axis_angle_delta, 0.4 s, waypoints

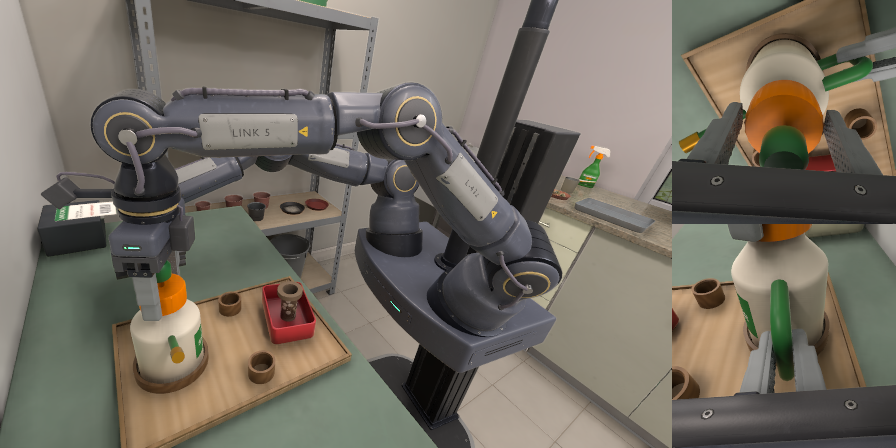R 642 14 78, -16 91 -37, 99 17 0, 13. L 629 90 157, 0 0 -100, -29 -96 0, 67. Base. Camera 587 490 471, -41 -79 -46, -91 40 13

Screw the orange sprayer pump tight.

right position: 0.0 0.0 0.0; rotation: -0.84 0.49 0.23 0.1; gripper: 0.7
left position: 0.0 0.0 0.0; rotation: 0.46 0.29 0.84 0.2; gripper: 5.1
base: 0.0 0.0 0.0
